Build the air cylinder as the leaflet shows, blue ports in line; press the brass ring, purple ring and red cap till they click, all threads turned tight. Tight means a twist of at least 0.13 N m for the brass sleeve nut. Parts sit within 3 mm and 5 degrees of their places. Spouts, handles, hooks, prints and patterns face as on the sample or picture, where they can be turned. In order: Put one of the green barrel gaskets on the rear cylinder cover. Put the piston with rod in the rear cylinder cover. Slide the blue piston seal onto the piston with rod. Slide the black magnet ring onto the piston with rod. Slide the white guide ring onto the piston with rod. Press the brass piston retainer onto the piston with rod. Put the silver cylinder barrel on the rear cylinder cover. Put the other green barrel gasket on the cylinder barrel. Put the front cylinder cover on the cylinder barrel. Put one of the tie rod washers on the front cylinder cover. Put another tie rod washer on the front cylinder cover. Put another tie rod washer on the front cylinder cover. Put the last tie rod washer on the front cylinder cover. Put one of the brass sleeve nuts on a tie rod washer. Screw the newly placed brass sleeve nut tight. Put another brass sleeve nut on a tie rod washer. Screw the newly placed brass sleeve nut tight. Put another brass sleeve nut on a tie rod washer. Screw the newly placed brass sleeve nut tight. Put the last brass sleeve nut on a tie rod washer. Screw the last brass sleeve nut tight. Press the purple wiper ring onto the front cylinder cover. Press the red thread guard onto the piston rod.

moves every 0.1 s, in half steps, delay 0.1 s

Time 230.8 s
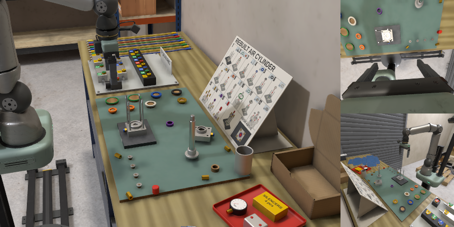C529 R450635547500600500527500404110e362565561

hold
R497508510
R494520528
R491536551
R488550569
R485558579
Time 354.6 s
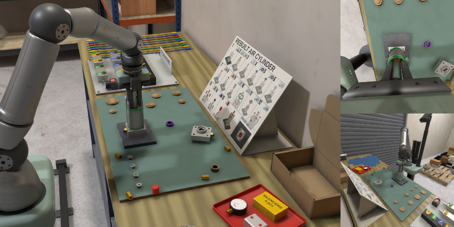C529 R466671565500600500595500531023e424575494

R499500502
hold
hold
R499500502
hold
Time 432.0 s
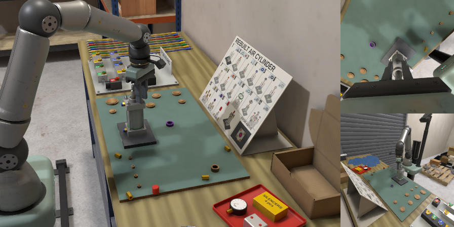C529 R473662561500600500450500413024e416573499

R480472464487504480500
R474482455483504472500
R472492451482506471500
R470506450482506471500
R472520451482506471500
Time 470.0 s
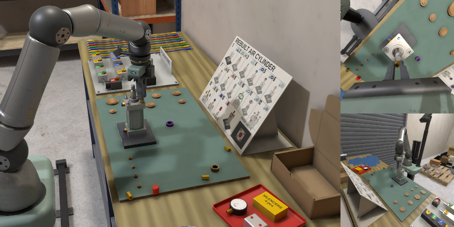C529 R473661561500600500545500589013e426575489

R500500500500604500497
R500500500500604500497
R500500500500606500497
R500500500500606500497
R500500500500604500497
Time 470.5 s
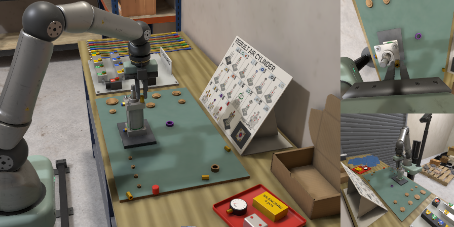C529 R473661561500600501600500509013e420573493

R500500500500604500497
R500500500500604500497
R500500500500604500497
R500500500500606500497
R500500500500606500506
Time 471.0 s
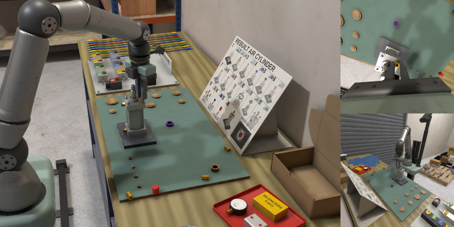C529 R473661561501600500562500421013e417573497

R500500500500604500500
R500500500500604500500
R500500500500606500500
R500500500500606500500
R500500500500604500500
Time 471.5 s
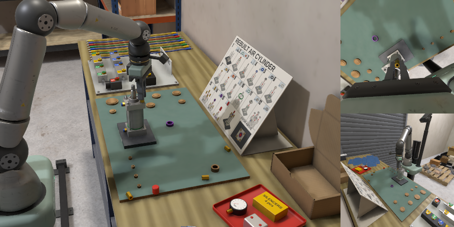C529 R473661561501600500466500406013e414572499

R500500500500604500500
R500500500500606500500
R500500500500606500500e498498503
R499500502500604500500
R500500500500604500500
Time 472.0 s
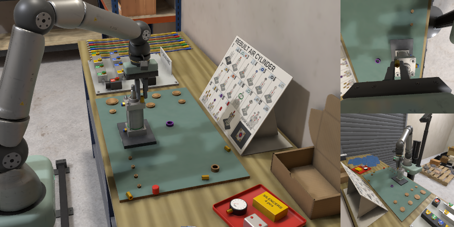C529 R473661561500600499402500479013e413572502

R500500500500582500500
R500498500500538500500
hold
R500498500500500500500
hold
R500498500500500500510
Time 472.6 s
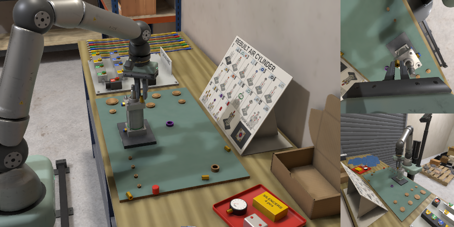C529 R473661561500600499403500525013e412572503

R500498500500500500507
hold
hold
R500502500500476500500
R500502500500434500500
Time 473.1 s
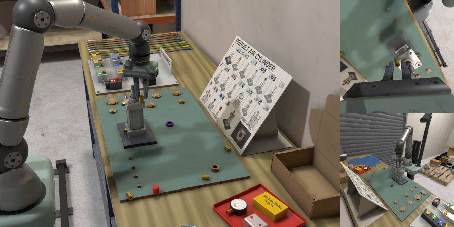C529 R473661561500600499403500525020e412572503

R500500500500404500500
R500500500500396500500
R500500500500396500500
R500500500500396500500
R500500500500396500500
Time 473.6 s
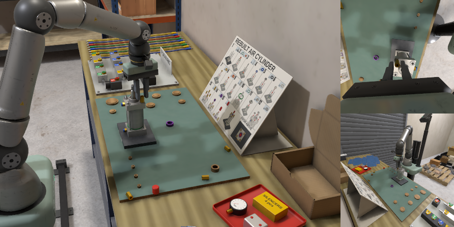C529 R473661561500600500416500445020e413572501

R500500500500394500500
R500500500500394500500
R500500500499396502500
R500500500499396502500
R500500500500394500500
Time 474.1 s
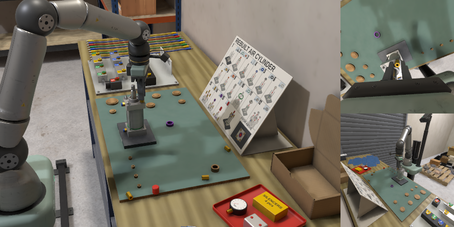C529 R473661561500600500502500400020e415572499

R498500499500396500500
R500500500500396500500e514504485
R500500500500394500500
R500500500500396500500
R499500502500396500500
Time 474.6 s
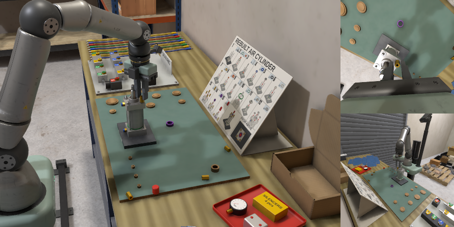C529 R473661561500600500585500448020e418573495

R500500500500396500500
R501500498500394500500
R500500500500394500500
R500500500500396500500
R500500500500396500500
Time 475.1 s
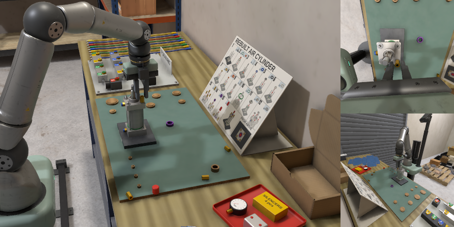C529 R473661561500600500590500545020e421574492

R500502500500396500500e523508483
R500502500500394500500
R500500500500394500500
R500500500500396500500
R500500500500420500500
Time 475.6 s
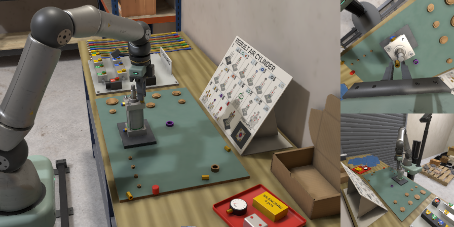C529 R473661561500600500510500600020e427576488

R500500500500462500500
hold
hold
R500500500500500500496
hold
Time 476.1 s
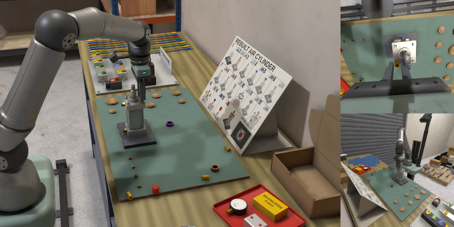C529 R473661561500600500474500596020e430577486

R500500500500500500496
hold
R500500500500502500497
hold
R500500500500506500497
